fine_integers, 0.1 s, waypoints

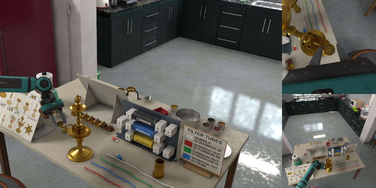R 466 -220 222, 13 -61 -79, -98 -21 0, 48. Base. Camera -71 -1615 1173, 54 70 -46, 81 -59 5
46628,-22031,22246,20437,-16611,7118,4777,0,0,0

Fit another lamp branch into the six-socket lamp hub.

46520,-21087,23617,20469,-16607,7116,4777,-1,45,-3
